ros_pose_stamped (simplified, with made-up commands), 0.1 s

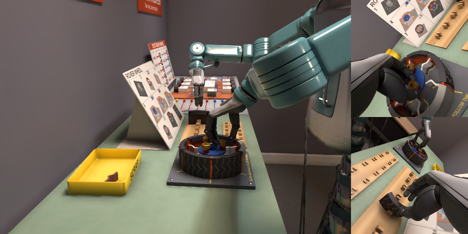R 494 -358 93, 0 0 -100, 1 100 0, 24, tips 15 27 125, 24 66 125, 7 66 125. L 402 51 76, 0 1 -100, -96 27 0, 19, tips 16 -29 124, 24 -63 126, 6 -62 125. Base. Camera 421 888 387, 13 -95 -27, -99 -13 -2
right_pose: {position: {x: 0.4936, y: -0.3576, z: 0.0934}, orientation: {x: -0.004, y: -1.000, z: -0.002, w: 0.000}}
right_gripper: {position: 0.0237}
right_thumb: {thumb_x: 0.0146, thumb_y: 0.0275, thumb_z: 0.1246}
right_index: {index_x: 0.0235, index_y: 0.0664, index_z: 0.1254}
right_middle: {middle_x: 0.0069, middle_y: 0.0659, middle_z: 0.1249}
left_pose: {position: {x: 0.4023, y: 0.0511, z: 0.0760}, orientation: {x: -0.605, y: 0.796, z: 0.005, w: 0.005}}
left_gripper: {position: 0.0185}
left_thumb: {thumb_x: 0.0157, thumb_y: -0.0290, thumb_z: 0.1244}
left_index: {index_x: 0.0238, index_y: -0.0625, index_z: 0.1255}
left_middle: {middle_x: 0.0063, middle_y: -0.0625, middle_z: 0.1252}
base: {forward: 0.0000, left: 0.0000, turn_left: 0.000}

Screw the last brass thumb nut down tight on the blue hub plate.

right_pose: {position: {x: 0.4935, y: -0.3575, z: 0.0932}, orientation: {x: -0.004, y: -1.000, z: -0.002, w: 0.001}}
right_gripper: {position: 0.0236}
right_thumb: {thumb_x: 0.0147, thumb_y: 0.0276, thumb_z: 0.1246}
right_index: {index_x: 0.0235, index_y: 0.0667, index_z: 0.1254}
right_middle: {middle_x: 0.0069, middle_y: 0.0658, middle_z: 0.1250}
left_pose: {position: {x: 0.4021, y: 0.0510, z: 0.0760}, orientation: {x: -0.394, y: 0.919, z: 0.007, w: 0.003}}
left_gripper: {position: 0.0024}
left_thumb: {thumb_x: 0.0163, thumb_y: -0.0425, thumb_z: 0.1206}
left_index: {index_x: 0.0228, index_y: -0.0565, index_z: 0.1235}
left_middle: {middle_x: 0.0063, middle_y: -0.0562, middle_z: 0.1225}
base: {forward: 0.0001, left: -0.0002, turn_left: 0.000}
